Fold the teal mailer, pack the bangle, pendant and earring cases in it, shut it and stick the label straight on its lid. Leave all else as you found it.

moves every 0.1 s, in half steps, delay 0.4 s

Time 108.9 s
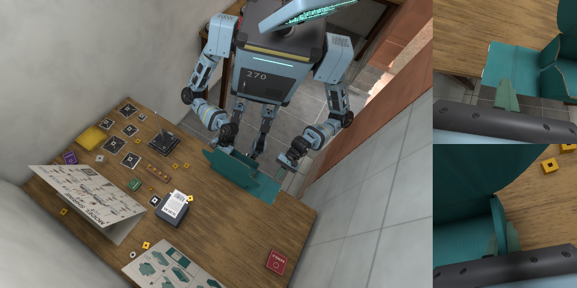C559 R512774381474587458416501555009e476734463 L592768358456566439417497556000e679729438

hold
hold
hold
hold
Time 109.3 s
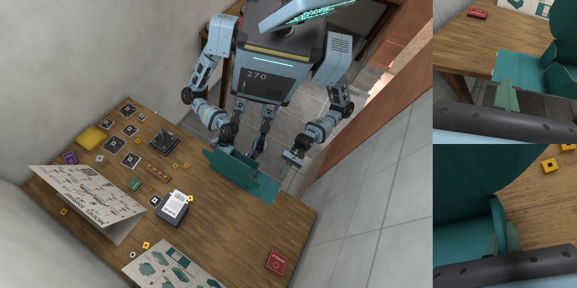C559 R512774381474587458416501555009e476734463 L597768360453553429417500555000e682729449

L503518500499500502500
L506538500
L507556498
L507566495
L496552486
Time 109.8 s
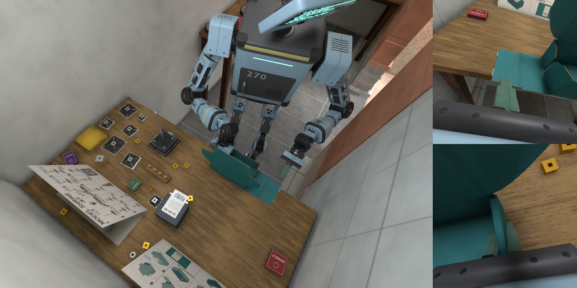C559 R512774381474587458416501555009e476734463 L597769360453553429417500555000e681729450

L485528477
L484512473
L487502478
L492488485503500500500
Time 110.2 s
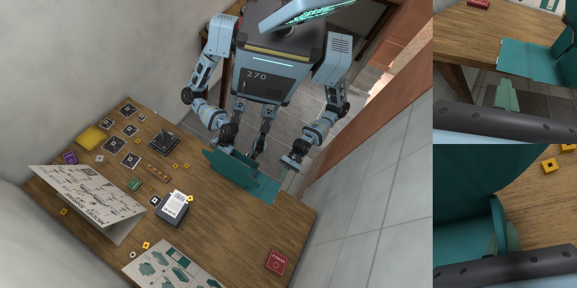C559 R512774381474587458416501555009e476734463 L597782358453553429417500555000e677732450

L497474492
L500454497507502498500
L497438503510506498500e542464457
L491428508513510498500
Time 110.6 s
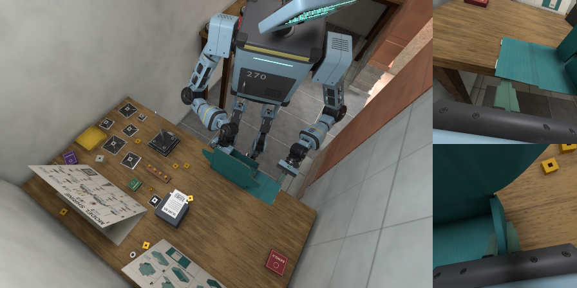C559 R512774381474587458416501554009e476734463 L594782354453553430417500555000e674734446

L484426513516512500500
L473424516517512502500
L465428520516512503500
L455436522516514503500
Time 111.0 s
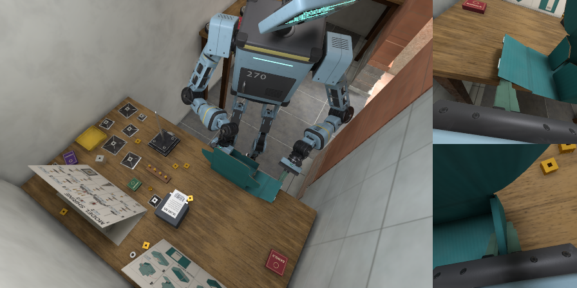C559 R512774381474587458417501555009e477734463 L593770354451558435419497558000e682727438

L447442525516514503500
L442446527515512505500
L439450522513510503500
L438464499508506499500
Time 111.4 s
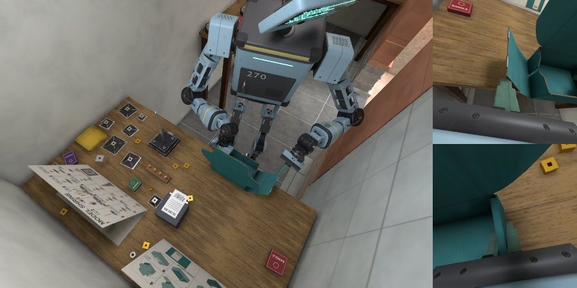C559 R512774381474587458417502556009e477734463 L588756358446564446424490564000e684722430

L433478477508502497500
L435490460507498495500
L440496451507498495510
L446502456508500494508
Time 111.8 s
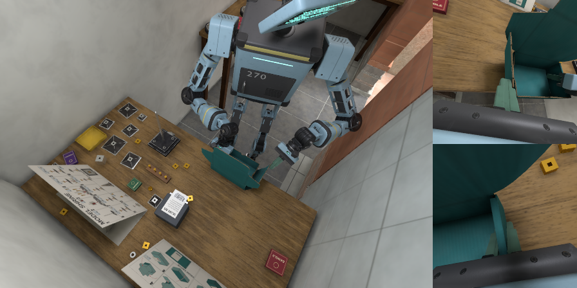C559 R512774381474587458416501555009e477734463 L573744362441568458430482569000e675722418

L453504465512500492523
L470512480515500492500
L485518493518500492540
L496522499516502493526
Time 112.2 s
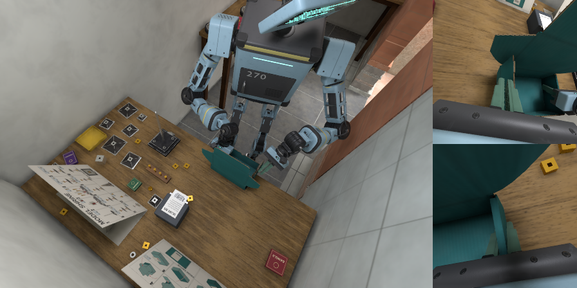C559 R512774381474587459416501555009e477734463 L560743353444573462429481567006e658723407

L498520499512502495532
L497526497508500497500
L493532499504500498519
L492540501505504504500
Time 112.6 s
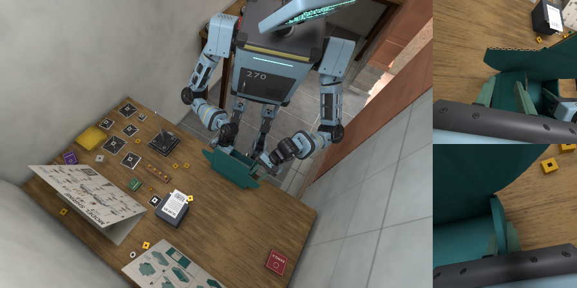C559 R512774381474587459416501555009e477734463 L555746350449581472428477565049e650722402

L490544502506506511486
L490540505503504508500
L487530510500502503477
L485524514500500497500
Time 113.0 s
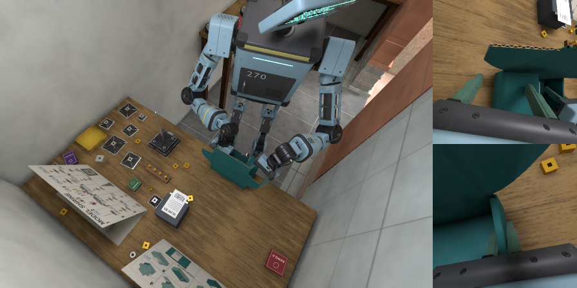C559 R512774381474587459416501555009e477734463 L554752350448582477429473565082e648723402

L488524514497496492500
L494530513490490484500
L502538510484484473492
L506536505482482472500
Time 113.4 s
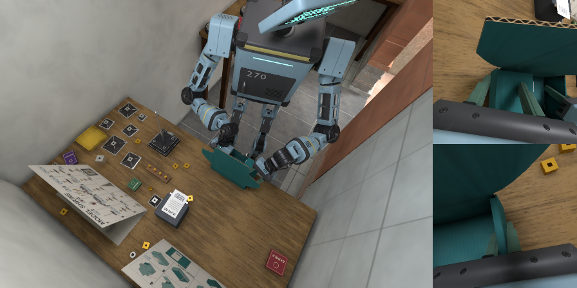C559 R512774381474587459416501555009e477734463 L551759352445581480432470566052e647725405

L510534501484482473494
L514530493484484476500
L518522489485484477488
L515514492489486480500
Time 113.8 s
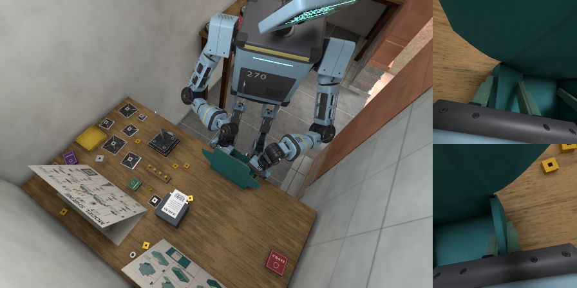C559 R512774381474587458416501555009e476734463 L550766354461586466421488561044e642728407

L513512490489490482484
L513512490
L513514490496494489490
L505514497498494490493
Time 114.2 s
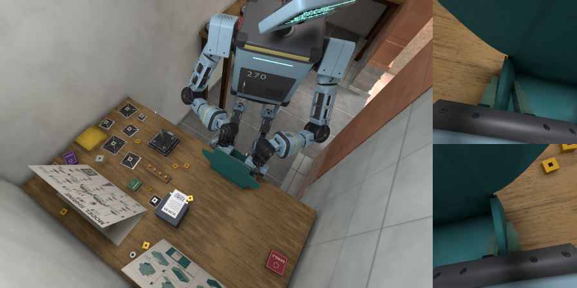C559 R513774381474587458416501555009e477734463 L552769353479586453415507551029e637729408

L503508497498496493492
L503502497498498496492
L504502495498496496493
L504504495497494495493
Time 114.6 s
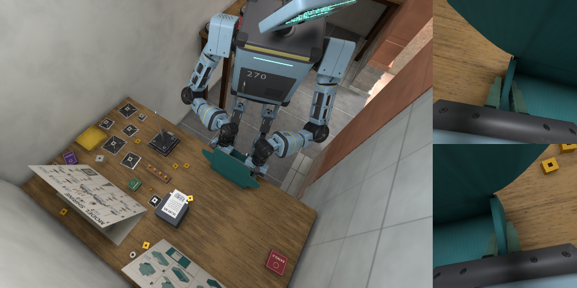C559 R512774381474587459416501554009e476734463 L554771352483586451414511549016e636729408

L504504495497494495494
L502502494498498499500
L501502496502500501500e507496492
L501500496503502505495e511494494
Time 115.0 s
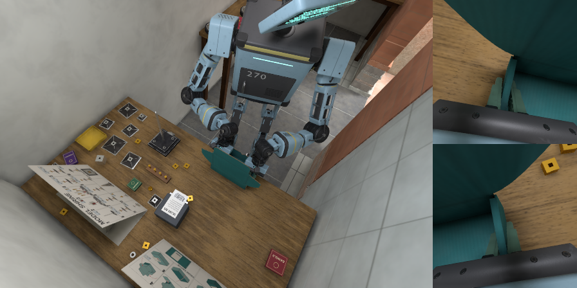C559 R512774381475587458416501554009e476734463 L554770353481586453415509551012e637729408

L501498496503504508495
L501494496502502504495
hold
hold
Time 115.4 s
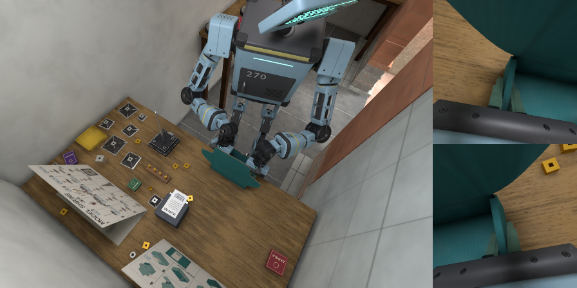C559 R512774381475587458416501554009e476734463 L554771353475586456416503554009e639729408

hold
L500496500
L499498502
L497498500
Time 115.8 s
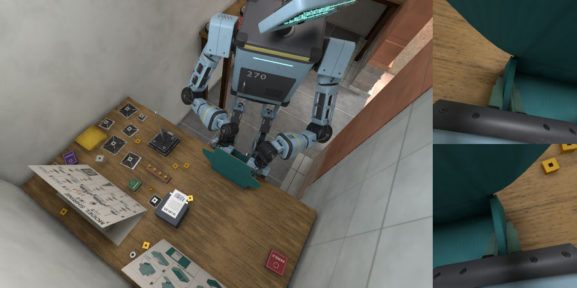C559 R513774381474587458416501555009e477734463 L554771352473586457417501555009e641728408

hold
L500502500
L500508500
L500514500
L502524501
L502532501
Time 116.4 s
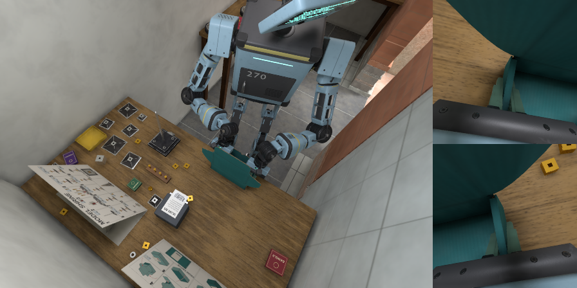C559 R512774381474587458416501555009e476734463 L553771353473586457417501555009e640728408

L502542501
L502548501
L503552500502500501500
L504552501503500500509
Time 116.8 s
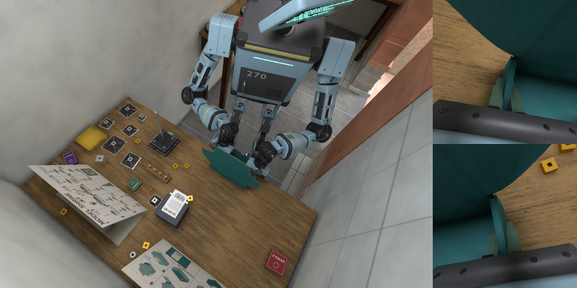C559 R512774381474587459417501555009e477733463 L553771353473586458417501555009e640728408

hold
L500530497
hold
hold
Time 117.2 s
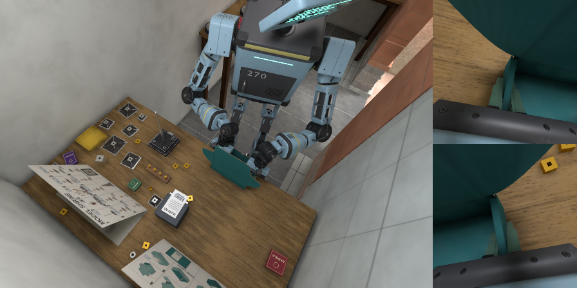C559 R513774381474587459416501555009e477734463 L554774353473586458417501555010e640729409

hold
hold
L500530497
L500534497
L500538497
L500542497
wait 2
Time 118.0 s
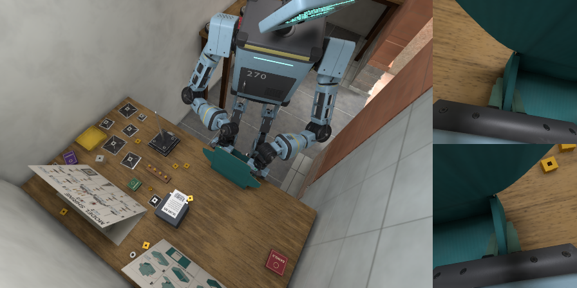C559 R513774381474587459416501555009e477734463 L554774353473587459417500556010e640729408

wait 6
L500542494
hold
hold
hold
hold
hold
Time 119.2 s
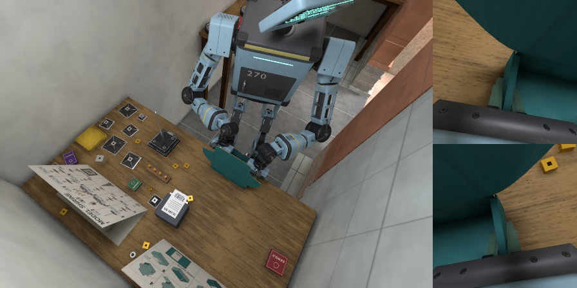C559 R513774381474587459417501555009e477734463 L554775353473587460417500556009e639729408

hold
hold
hold
L500544494
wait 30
L501544496
hold
hold
hold
hold
hold
hold
hold
hold
L501546496
hold
hold
hold
hold
hold
hold
hold
hold
hold
hold
L501544496
hold
hold
hold
hold
hold
hold
R498502496499498502504 L500534497496498505492
R498502496499498502510 L501524498
L500512500
R500504497499500502510 L500504500496500505500
L499502502
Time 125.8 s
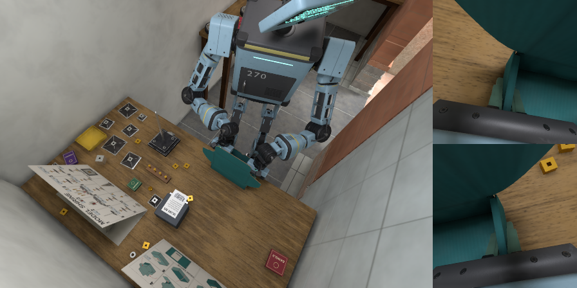C559 R513774381474587459417501555009e477734463 L554775353473587460417500556009e639729408

R500504500500500500510 L499502502
hold
R500502500500500500503
R503488505499500502500
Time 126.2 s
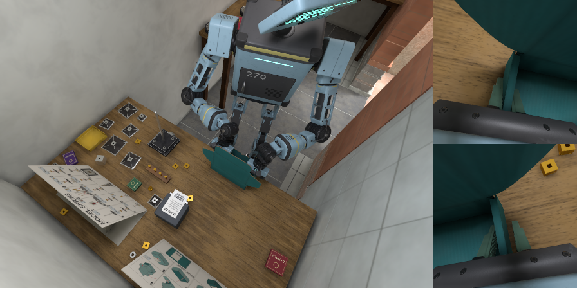C559 R512774381473587458416501555029e476734463 L554774353473587458416501555009e640729409

R506468511496500505509 L498504499
R513438519492498506500 L503504484
R517414523489498506519 L506504466
R518404507487498510500e502492473 L509504450
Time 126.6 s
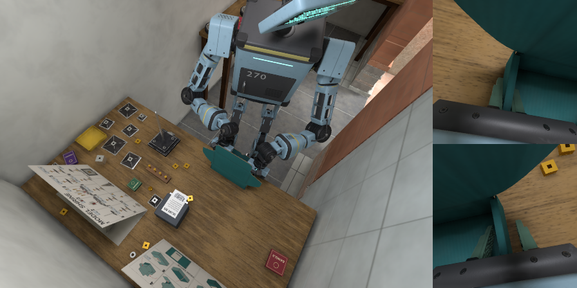C559 R512773381473587458416501555042e476734463 L554774353473586458417501555009e640729409

R518404489484498513525e509488455 L511504441
R513414469484500513500e516486448 L511504438
R511428459487500510515e519484448 L511504441
R509448465489500506500 L510504448
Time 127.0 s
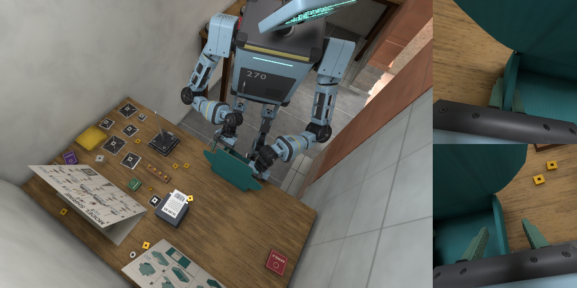C559 R516754385469581450415501553070e476733461 L555774346472586458417500556009e639727406

R505466475492500506500 L508504457499498502510
R502484489 L504504477
R500496497
hold
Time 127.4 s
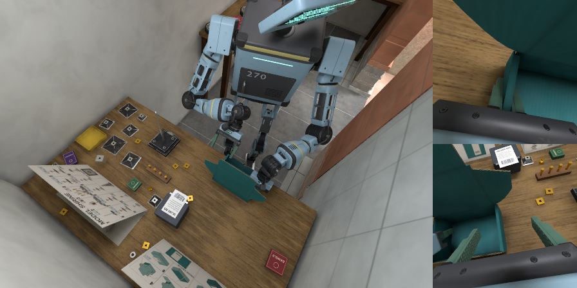C559 R518738378464572441415500553099e479730450 L557774334472587459417500556009e637723401

L502506501499502502510
hold
L502506501500500500510
hold
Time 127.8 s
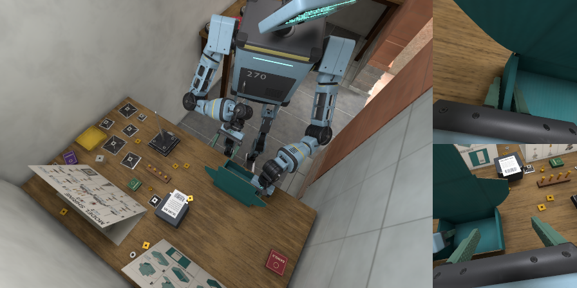C559 R518735376462571440415499553099e480729448 L557774331472587459416500555019e635722400

L500504503499500502503
L503488505
L508468512500500500510
L511434520
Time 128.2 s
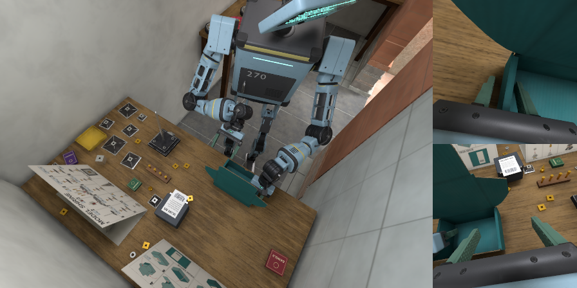C559 R518735376462571440415500553099e480729448 L557774331472587459417500555039e636722400

R500500500 L514406530501502498518e537482487
L514394533505502497500e528472477
L511396530511500494524
L506402526515500489500
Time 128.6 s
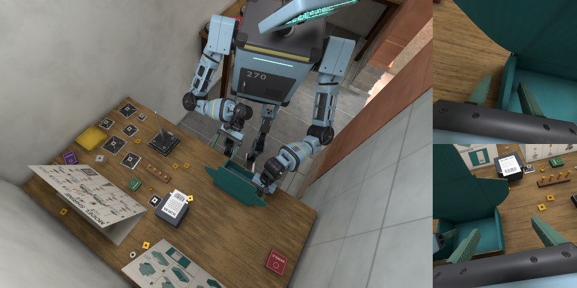C559 R518735376462571440415499553099e480729448 L559766333472586458416500555052e640722400

L503412524518500489515
L500430518515500492500
L500456513511502494500
L499478507
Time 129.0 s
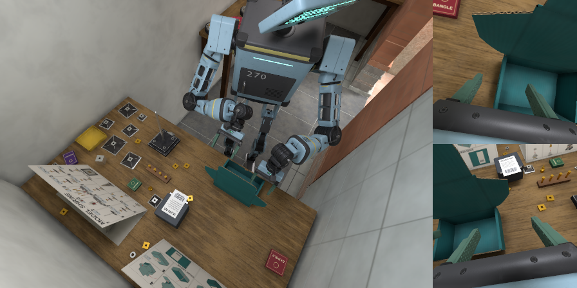C559 R518735376462571440415499553099e480729448 L562743339476590464417500555090e642715394

hold
hold
L500500500
hold
